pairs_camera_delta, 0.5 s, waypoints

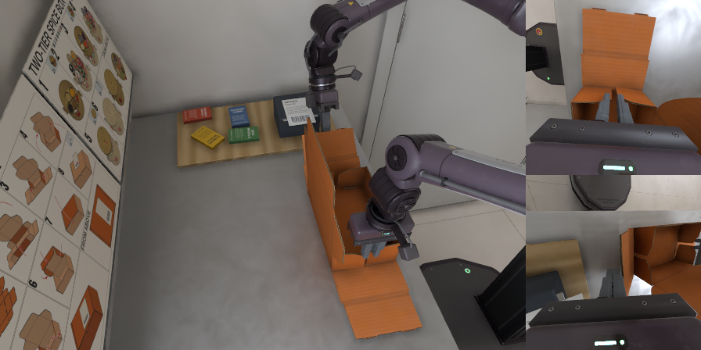R 169 -111 1018, 12 92 36, 12 35 -93, 0. L 226 160 800, 2 65 76, -99 13 -9, 12. Base. Camera 1653, -5 -66 -75

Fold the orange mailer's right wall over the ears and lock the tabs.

R: position x=+7 y=+27 z=-59 rotation rx=+8.3 ry=-1.2 rz=+0.7 grip=+57 | L: position x=+3 y=+6 z=+6 rotation rx=-0.2 ry=+0.5 rz=-0.1 grip=+2 | base forward=+0 left=+0 turn_left=+0.0
